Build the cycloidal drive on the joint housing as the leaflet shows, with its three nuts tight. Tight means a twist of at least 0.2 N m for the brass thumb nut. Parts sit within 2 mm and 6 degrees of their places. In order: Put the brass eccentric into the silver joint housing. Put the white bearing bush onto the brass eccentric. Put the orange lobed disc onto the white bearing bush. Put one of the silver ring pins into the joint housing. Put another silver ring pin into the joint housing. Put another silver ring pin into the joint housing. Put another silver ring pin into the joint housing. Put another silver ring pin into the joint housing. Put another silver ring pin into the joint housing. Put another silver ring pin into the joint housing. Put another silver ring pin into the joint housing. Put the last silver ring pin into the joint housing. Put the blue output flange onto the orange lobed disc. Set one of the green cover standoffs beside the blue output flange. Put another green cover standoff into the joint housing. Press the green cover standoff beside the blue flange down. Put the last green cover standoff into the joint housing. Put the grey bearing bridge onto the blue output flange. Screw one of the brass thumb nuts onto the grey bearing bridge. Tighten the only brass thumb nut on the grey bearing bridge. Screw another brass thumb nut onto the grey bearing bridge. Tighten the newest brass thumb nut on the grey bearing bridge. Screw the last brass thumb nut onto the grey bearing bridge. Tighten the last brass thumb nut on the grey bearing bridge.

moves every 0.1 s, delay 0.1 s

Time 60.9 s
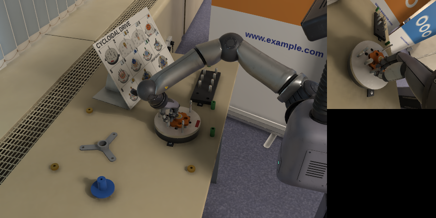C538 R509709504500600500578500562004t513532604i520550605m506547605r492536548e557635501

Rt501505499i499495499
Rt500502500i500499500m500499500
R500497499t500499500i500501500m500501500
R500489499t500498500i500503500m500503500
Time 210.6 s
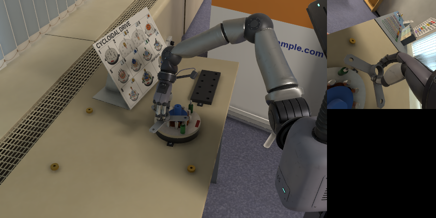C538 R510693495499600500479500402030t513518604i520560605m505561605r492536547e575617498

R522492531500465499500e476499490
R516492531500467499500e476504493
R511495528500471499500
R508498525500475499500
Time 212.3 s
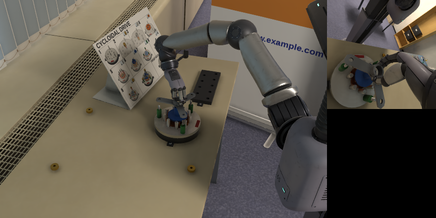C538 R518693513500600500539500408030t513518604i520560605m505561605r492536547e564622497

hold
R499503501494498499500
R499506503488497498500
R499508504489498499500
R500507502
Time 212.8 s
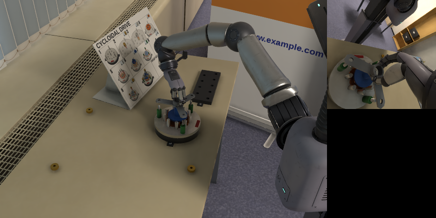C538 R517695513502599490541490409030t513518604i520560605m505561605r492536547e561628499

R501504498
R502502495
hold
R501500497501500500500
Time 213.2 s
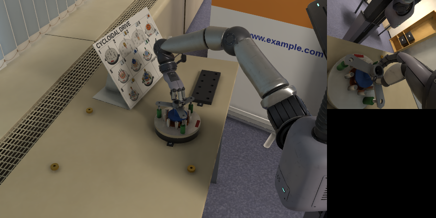C538 R518697513501599489541489409030t513518604i520560605m505561605r492536547e561628500

R501500496506500501500
R501500495510500502500
R501500497509500502500
R501500500
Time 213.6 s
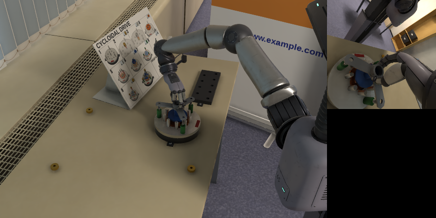C538 R518697512500600496541497409030t513518604i520560605m505561605r492536547e563624498

hold
R500500501
hold
hold
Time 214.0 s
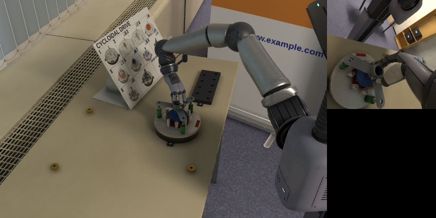C538 R518697513499600499541499409030t513518604i520560605m505561605r492536547e563624498

hold
R501501499
R501503499
R500504499
R500504499
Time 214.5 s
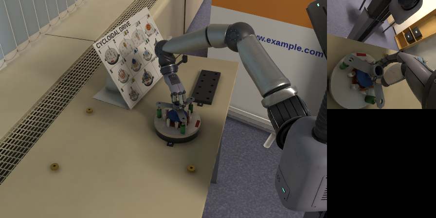C538 R518698513499600498541499409030t513518604i520560605m505561605r492536547e563625498

R500504499
R501504499
hold
hold
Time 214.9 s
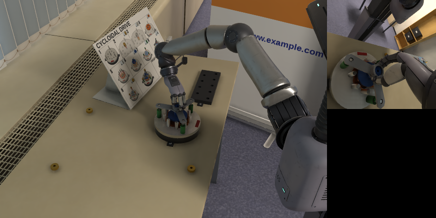C538 R518700513499600498541499409030t513518604i520560605m505561605r492536547e562625499

hold
R500503499
R500506499
R499508499501499500500
R499507499
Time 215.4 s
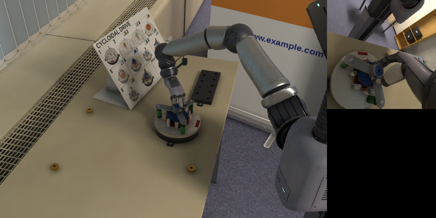C538 R518702513499600499541499409030t513518604i520560605m505561605r492536547e562626499

R500505498500500500500
R501503497500502501500
R502501498500501501500
R503500500500499500500
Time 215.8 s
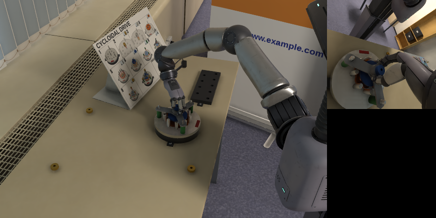C538 R518704512499600499540500409030t513517604i520560605m505561605r492536547e562627499

R501500501500499500500
R500500501500501500500
R499500500500501500500
R499500498500499500500
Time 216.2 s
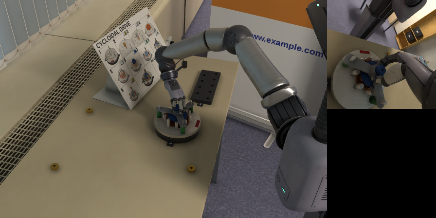C538 R518704513499600499541499409030t513518604i520560605m505561605r492536547e562627499

R500501498500499500500
hold
hold
hold
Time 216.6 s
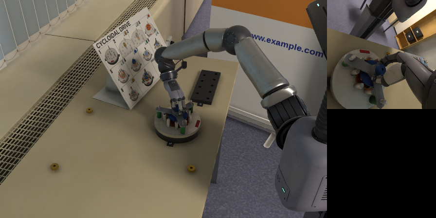C538 R518705513499600499541499409030t513518604i520560605m505561605r492536547e561627499

hold
Rt500509499i499496500m500496499
R501499499t500503500i500499500m500499500
Rt500499500i500501500m500501500
R500498499500501500500t500498500i500502500m500502500
R498490498500502500500t500497500i500503500m500503500
R494482496500504500500t500496500i500504500m500504500
R485479492500510500500t500495500i500505500m500505500r500499504
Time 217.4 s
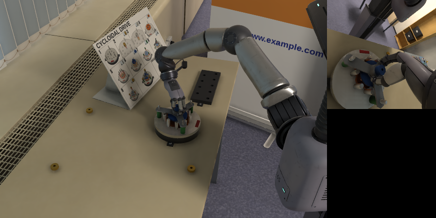C538 R517703512499600499540499408036t513515605i520563606m505563605r492536547e562626499

R475481487501516500500i500504500
R464487482500523499500r500499505
R455491478500529499500r500499505
R449495475500533500500i500501500
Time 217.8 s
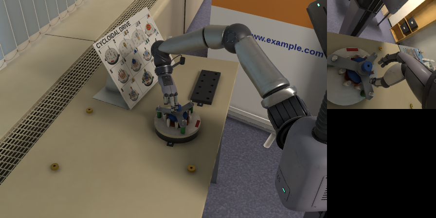C538 R508697508500600499519499402044t513511605i520567605m505568605r492534552e558626496

R446496474500535500500
R445496474500536500500r500500501
R445497474500536500500e480498481
R445497473500536501500
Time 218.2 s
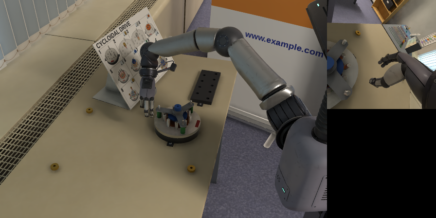C538 R488696499501600500477500403045t513510605i520568605m505568605r492534555e551626491

R445497473501537501500
R445497473500537501500
R445497474500536501500
R446497475500535501500
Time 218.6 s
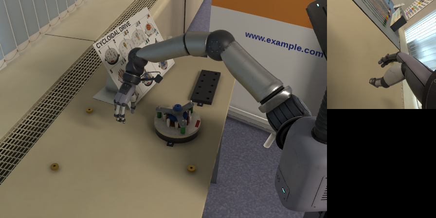C538 R468695490501600500437500423045t513510605i520568605m505568605r492534555e543625482

R448497476501534501500
R454498478501530501500
R461498480500526501500
R470498485500520501500
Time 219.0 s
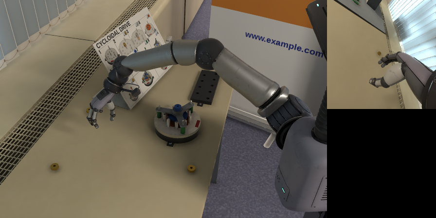C538 R450694482501600500412501453045t513510605i520568605m505568605r492534555e535627471

R478498489500515501500
R488498493501509501500
hold
hold
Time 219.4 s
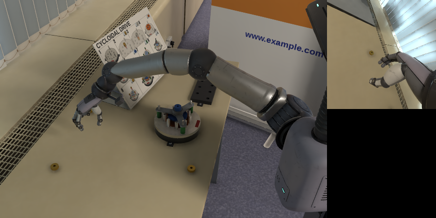C538 R443694478500600500405500469045t513510605i520568605m505568605r492534555e532629465

hold
hold
hold
R501499499
hold
R501499500
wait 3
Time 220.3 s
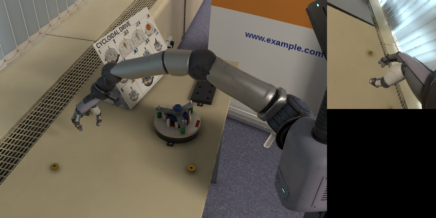C538 R443694478500600500405500470045t513510605i520568605m505568605r492534555e532629466

B500496504
B501486515
B503472530
B506459544
